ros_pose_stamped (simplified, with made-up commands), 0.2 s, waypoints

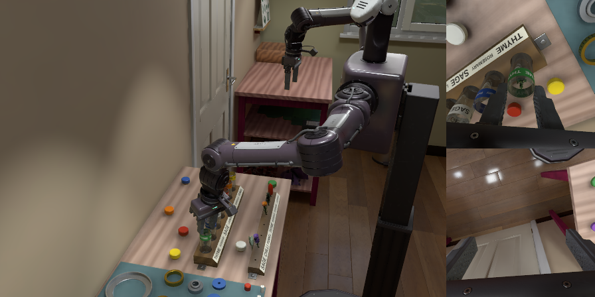R 397 -319 366, 0 0 -100, 0 100 0, 110. L 423 459 124, 19 -11 -98, 49 87 0, 32. Base. Camera -45 1392 912, 36 -82 -44, -91 -41 1
right_pose: {position: {x: 0.3974, y: -0.3191, z: 0.3661}, orientation: {x: 0.000, y: -1.000, z: 0.001, w: 0.001}}
right_gripper: {position: 0.1100}
left_pose: {position: {x: 0.4229, y: 0.4595, z: 0.1237}, orientation: {x: 0.250, y: 0.962, z: -0.028, w: 0.104}}
left_gripper: {position: 0.0321}
base: {forward: 0.0000, left: 0.0000, turn_left: 0.000}

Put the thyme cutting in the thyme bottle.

right_pose: {position: {x: 0.3973, y: -0.3190, z: 0.3663}, orientation: {x: 0.000, y: -1.000, z: 0.000, w: 0.000}}
left_pose: {position: {x: 0.4221, y: 0.4594, z: 0.1239}, orientation: {x: 0.250, y: 0.962, z: -0.027, w: 0.105}}
base: {forward: 0.0005, left: 0.0003, turn_left: 0.001}
